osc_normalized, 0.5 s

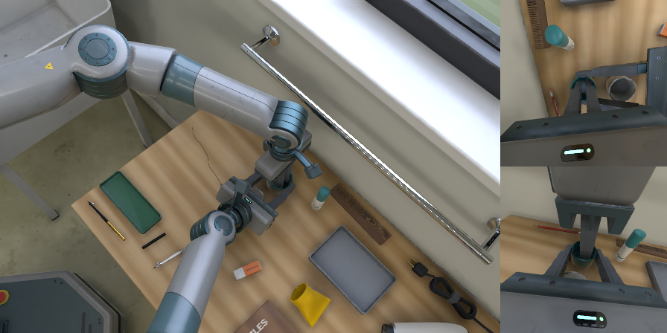R 797 310 31, 64 58 -50, 67 -74 0, 59. L 802 308 34, 8 -1 -100, -76 -64 -6, 11. Camera 636 -58 944, 10 41 -91, 99 -12 5

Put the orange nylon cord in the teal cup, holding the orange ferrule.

[-0.044, -0.022, 0.062, 0.000, 0.000, 0.000, -0.26, -0.185, -0.145, 0.368, -0.007, 0.003, -0.007, 0.83]
